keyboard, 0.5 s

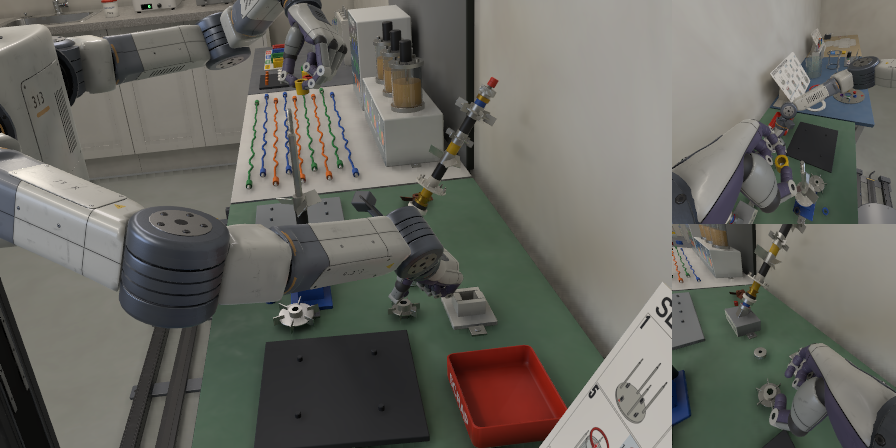R 72 563 903, -29 89 35, 76 -1 65, 14, tips 17 26 107, 17 68 107, 6 43 74, -10 41 66, -21 39 59. L -77 255 1009, -32 89 -32, -70 0 71, 7, tips 18 -31 107, 19 -61 108, 6 -45 63, -10 -43 56, -22 -42 51. Camera 612, -4 43 90, 100 9 0

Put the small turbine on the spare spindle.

R> a9 f18 w10 q2 L> a14 f3 s16 k2 l1 x7
